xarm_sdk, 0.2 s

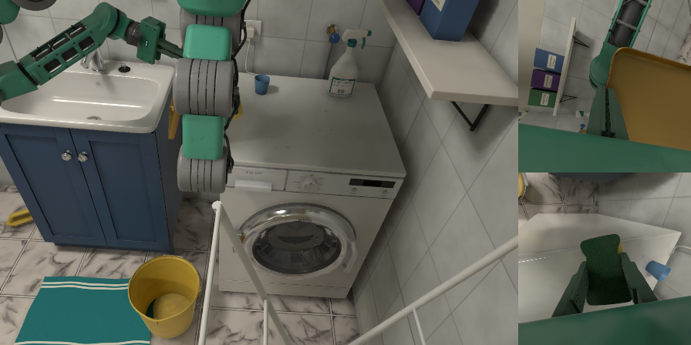R 280 -150 910, 47 9 -88, 71 56 44, 49. L 158 -85 1147, 4 -98 -22, -11 21 -97, 3. Base. Camera -700 -575 1667, 69 20 -69, 35 -93 8
right.set_servo_cartesian([279.9, -150.4, 910.0, 153.5, 11.2, 122.6])
right.set_gripper_position(400)
left.set_servo_cartesian([158.3, -85.0, 1147.2, -102.5, -6.0, -176.5])
left.set_gripper_position(21)
base.move(0.0, 0.0, 0.0)

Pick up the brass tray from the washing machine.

right.set_servo_cartesian([279.2, -151.0, 910.1, 153.4, 11.2, 122.7])
right.set_gripper_position(383)
left.set_servo_cartesian([157.9, -85.6, 1147.8, -102.5, -6.0, -176.5])
left.set_gripper_position(0)
base.move(-44.5, 2.5, 6.3)
